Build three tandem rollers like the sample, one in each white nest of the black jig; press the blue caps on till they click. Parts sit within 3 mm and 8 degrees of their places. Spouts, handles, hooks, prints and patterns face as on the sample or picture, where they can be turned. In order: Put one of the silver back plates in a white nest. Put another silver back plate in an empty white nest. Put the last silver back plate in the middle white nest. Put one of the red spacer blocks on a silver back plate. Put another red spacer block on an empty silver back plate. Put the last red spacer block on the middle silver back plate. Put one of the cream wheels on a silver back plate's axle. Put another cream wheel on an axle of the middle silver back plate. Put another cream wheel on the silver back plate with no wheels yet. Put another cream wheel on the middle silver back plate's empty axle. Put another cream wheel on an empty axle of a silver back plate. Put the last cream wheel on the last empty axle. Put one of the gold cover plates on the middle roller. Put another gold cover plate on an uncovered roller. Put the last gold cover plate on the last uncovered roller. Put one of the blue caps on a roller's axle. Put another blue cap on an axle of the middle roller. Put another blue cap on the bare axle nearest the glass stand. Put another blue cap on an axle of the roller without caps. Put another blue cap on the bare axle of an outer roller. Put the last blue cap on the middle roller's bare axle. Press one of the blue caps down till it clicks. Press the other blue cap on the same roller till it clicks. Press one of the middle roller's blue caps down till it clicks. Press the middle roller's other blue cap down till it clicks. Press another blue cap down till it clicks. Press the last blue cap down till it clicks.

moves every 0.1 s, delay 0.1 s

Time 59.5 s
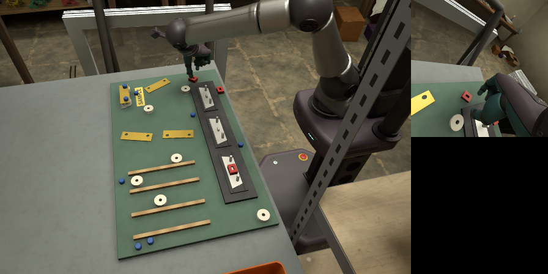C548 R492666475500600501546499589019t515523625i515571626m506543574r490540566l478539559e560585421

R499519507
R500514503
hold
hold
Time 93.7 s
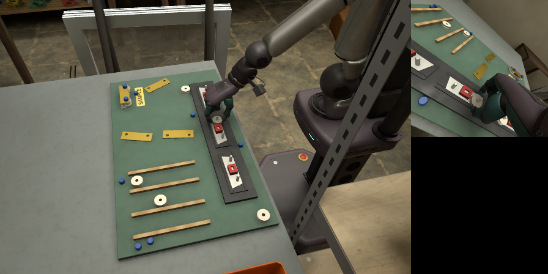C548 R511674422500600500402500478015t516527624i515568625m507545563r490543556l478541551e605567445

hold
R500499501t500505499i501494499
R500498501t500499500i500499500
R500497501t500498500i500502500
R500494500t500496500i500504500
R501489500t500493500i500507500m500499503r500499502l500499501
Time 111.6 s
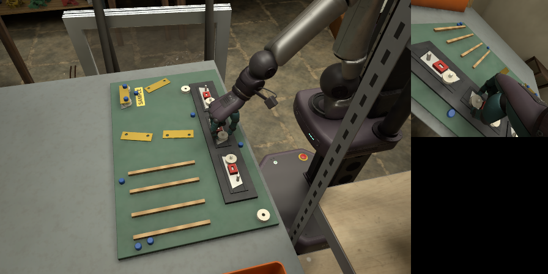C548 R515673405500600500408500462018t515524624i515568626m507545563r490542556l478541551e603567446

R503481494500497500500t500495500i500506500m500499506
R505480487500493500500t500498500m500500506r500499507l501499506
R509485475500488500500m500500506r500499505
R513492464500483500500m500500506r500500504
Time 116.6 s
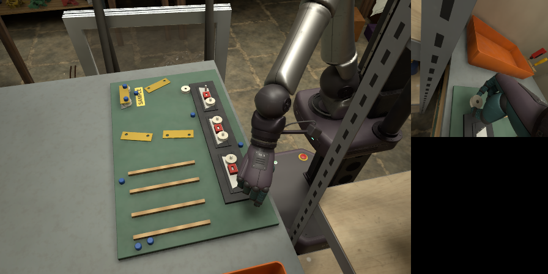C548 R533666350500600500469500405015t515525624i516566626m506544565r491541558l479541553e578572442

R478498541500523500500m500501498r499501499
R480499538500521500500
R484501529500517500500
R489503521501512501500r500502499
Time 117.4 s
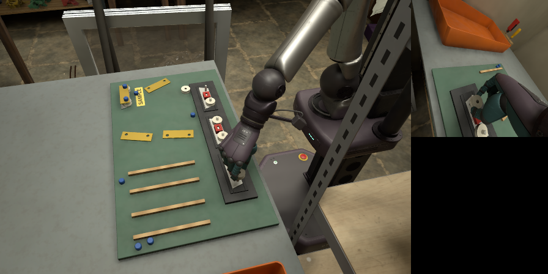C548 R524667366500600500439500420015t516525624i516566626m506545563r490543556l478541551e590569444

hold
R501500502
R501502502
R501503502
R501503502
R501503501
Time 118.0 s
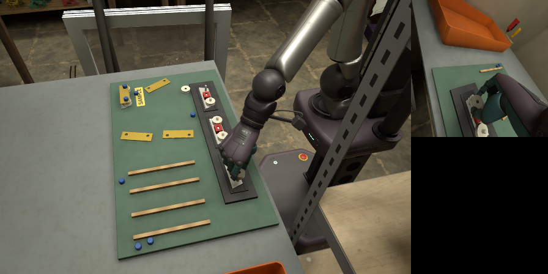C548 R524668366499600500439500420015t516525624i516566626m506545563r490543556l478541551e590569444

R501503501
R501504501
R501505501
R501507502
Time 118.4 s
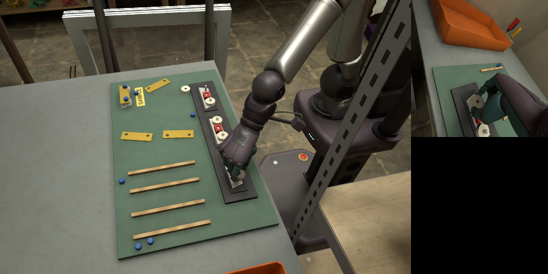C548 R524669366499600500439500420015t516526624i516566626m506545563r490543556l478541551e589569443

R500507501
R500507501
R500507501
R501507501499501500500
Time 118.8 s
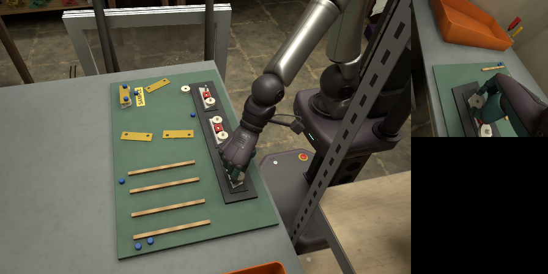C548 R524671366500600500439500420015t516526624i516567626m506545563r490543556l478541551e588569443

R501507501
R501505501
R501503501500500500500
hold
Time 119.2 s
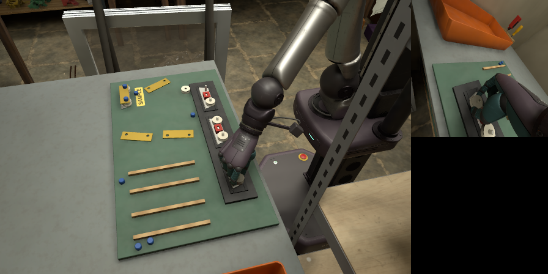C548 R524674366500600500439500421015t516526624i516567626m506545563r490543556l478541551e586570443

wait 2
R501499501t501506499i501494499
R501498501t500499500i500499500
R501496501t500498500i500502500
R500494501t500496500i500504500
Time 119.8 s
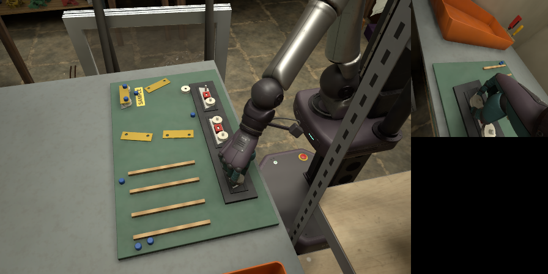C548 R524674366500600500439500421016t516525625i515568626m506545563r490543556l478541551e586570443

R500489502t500492500i500509500m500499503r500499502l500499502
R500484502t500494500i500508499m500500506r500497503l501497503
R499481506500503500500t500497500i500504499m500500506r500499505l500498505
R496480512500507500500m500500506r500499503l500499503
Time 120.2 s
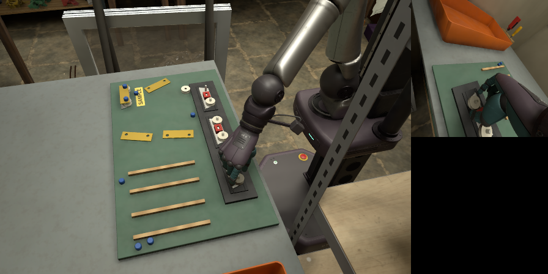C548 R524671366500600500439500421027t515518625i515576626m506544567r490541558l479539553e588569443

R492484522500513500500m500499505r500501505l500500502
R489491530500518500500m500499504r500499505l501500502
R487496537500522500500m500500503r500499505
R486498541500524500500
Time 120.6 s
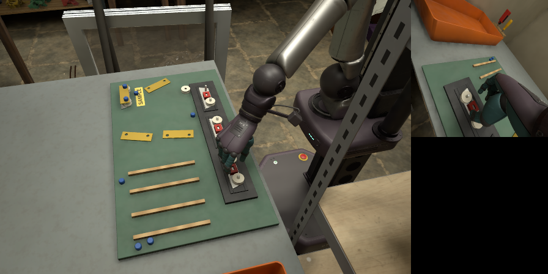C548 R521666373500600500428500430026t515518625i515576625m506543573r490541564l479539557e595568444

R485499543500525500500l500500502
R484499543500526500500
R484500543500526500500
R484499543500526500500l500500501
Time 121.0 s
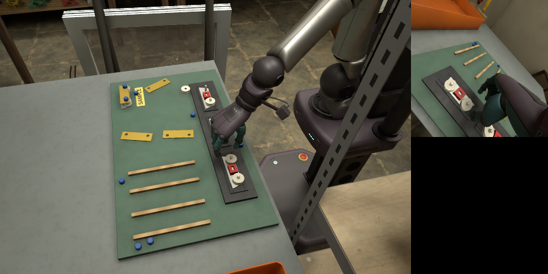C548 R516666386500600500412500452026t515518625i515576625m506544574r490540566l479539559e600567444

R484499543500526500500
R484499544500526500500
R484499543500526500500
R484499543500526500500
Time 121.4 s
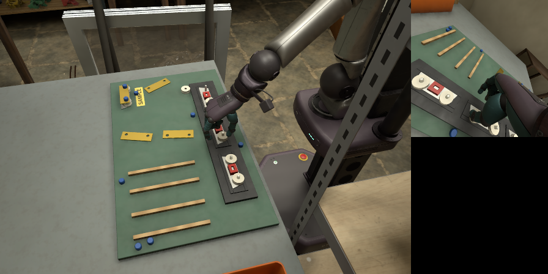C548 R511666399500600500402500479026t515518625i515576625m506544574r490540566l479539559e603567444

R484499543500526501500
R484499543500526501500
R484499543501526500500
R484500543501527500500
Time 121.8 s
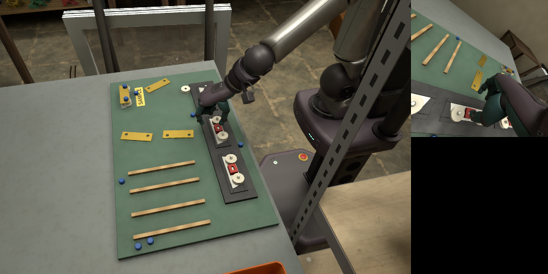C548 R506666413500600499400500508026t515518625i515576625m506544574r490540566l479539559e603567444

R484500543501526500500
R484500543500526500500
R484499543500526500500
R484499543500526500500
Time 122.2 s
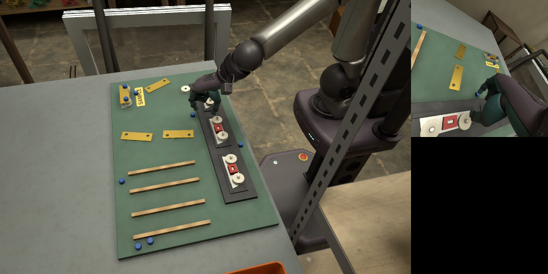C548 R501666426500600500407500536026t515518625i515576625m506544574r490540566l479539559e599567443

R484499543500526500500
R484499543500526500500
R485500543501526500500
R484500543501526500500
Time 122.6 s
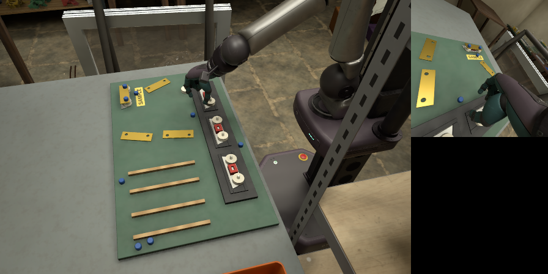C548 R496666438500600499419501558026t515518625i515576625m506544574r490540566l479539559e594568443

R484500543501526501500
R484500543500526501500
R485499541500525500500
R487500539500523500500e474508504
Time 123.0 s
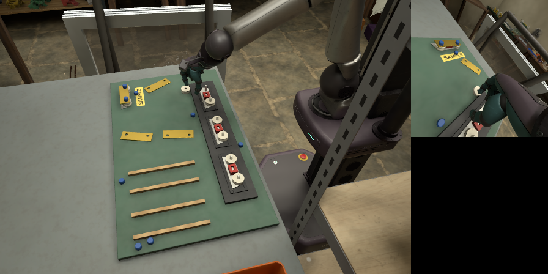C548 R490666453500600500441500581026t515518625i515576625m506544574r490540566l479539559e586570442

R489507531500519500500
R492514523500514500500
R496519514
R499519507500504500500
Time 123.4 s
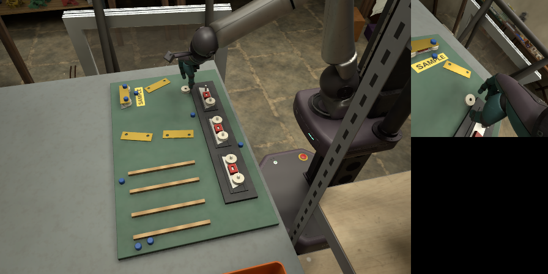C548 R486669463500600500459500591026t515518625i515576625m506544574r490540566l479539559e578572443

R501514503
hold
hold
hold
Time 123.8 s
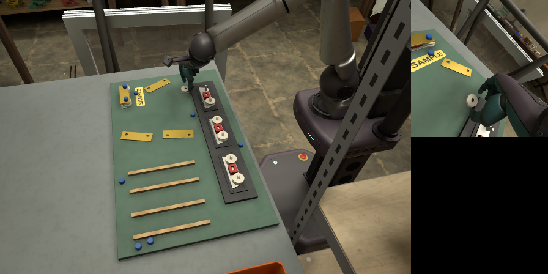C548 R486673464500600500461500592026t515518625i515576625m506544574r490540566l479539559e574574443

hold
R498502501t500503500i500498500
R496504502t500508499i500494499m500500498r500500498l500501499
R496508502501500500500t500502500i500499500m500499500r499500500l501500500
R497510502t500506499i500495500m500500499r500500499l500500499
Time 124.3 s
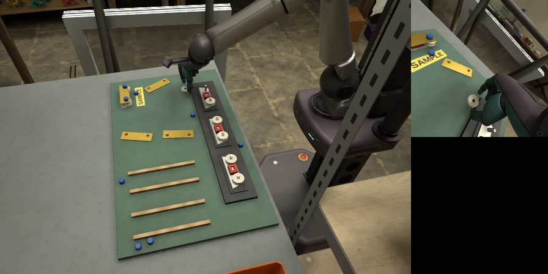C548 R485674464500600500461500592020t515523624i516572625m506544573r490540565l478539559e574574443

R499511501t499498501i499501501m500500501r500500501l500500501
R500509500t500498500
hold
Rt500498500
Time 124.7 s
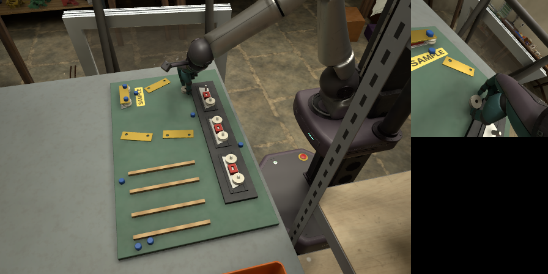C548 R485677464500600501461500592021t515522624i515573626m506544574r490540566l478539560e571575442

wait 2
R501500501t500505500i500494500
R501501501
Rt500505500i500493500
Rt500505500i501493500
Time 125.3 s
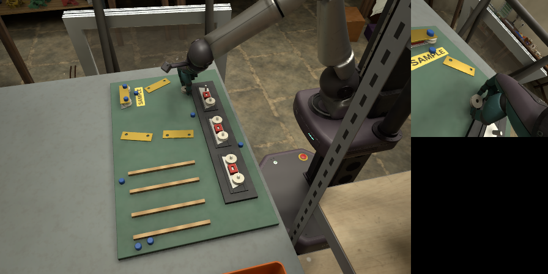C548 R485678464500600501461500592017t515524624i515569626m507544574r490540566l478539560e571575442

Rt500503499i501495499
R501500500t500507498i501491497m500500498r500500498l501500498
R500498500t501512497i502487496m500500497r500500497
R500495500i501489497l501500497
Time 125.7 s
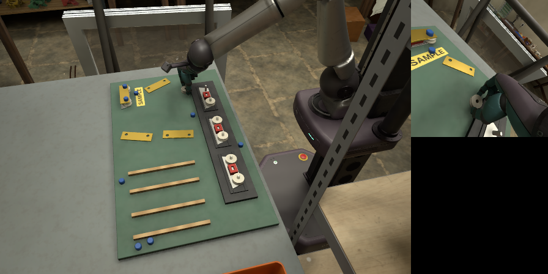C548 R485678464500600501461499592015t515525624i515567626m507544574r490540566l479539559e571575442

R500489500i501489497m500500497r500500497l501500497
R501483500m500500497r500500497
R502475500m500500497r500500497l500500498
R503469500500498500500m500500497r500500497l500500498
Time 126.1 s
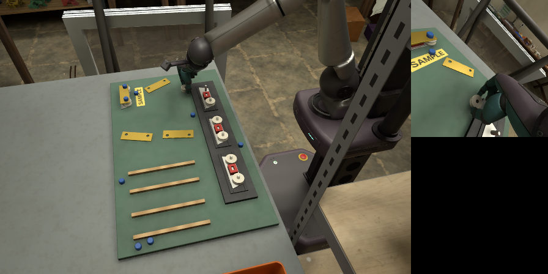C548 R484675464500600501461500592015t515525624i515566625m507544570r490540562l479539556e572575442

R507472500500494500500
R511480499500489501500m500500497r500501497l500501498
R516490498500483500500
R520496497500479500500m500500497l500501498
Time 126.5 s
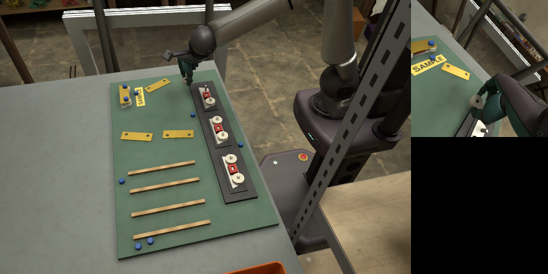C548 R486667464500600501456499590015t515525624i515566625m507544567r490540559l479540554e578572443

R523498496500476500500
R524499496499474500500m500501498r499501499l500501499
R525499496499474500500
R524499496499474500500
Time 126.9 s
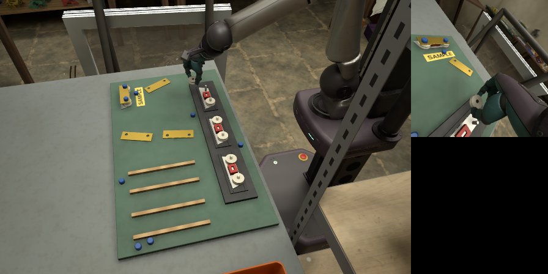C548 R492666463500600500436500577015t515525624i515566625m507544564r490541557l478541552e589569445

R523499496500475501500r500501499l500501499
R521500496500477501500
R517502497500482501500
R512504498500488500500
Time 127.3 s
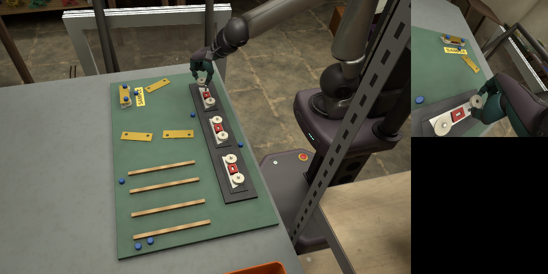C548 R499666461500600500417500556015t515525624i515566625m507545563r490542556l478542551e599567445

R507504499500493500500
hold
hold
hold
